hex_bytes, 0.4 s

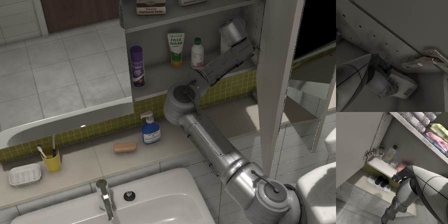R 568 1086 1327, 0 100 0, -25 0 97, 104, tips 9 -10 133, 25 112 135, 7 113 135, -11 113 131. L 213 1153 1509, -17 90 40, -44 29 -85, 22, tips 15 -30 134, 25 -68 135, 6 -68 135, -11 -68 131. Camera 2489, -2 71 70, 100 3 0

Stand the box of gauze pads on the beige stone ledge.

8008008008008008000008008008008008008008008008008008008007F281A7E2800800800EE1800800800800800800800800800800800800
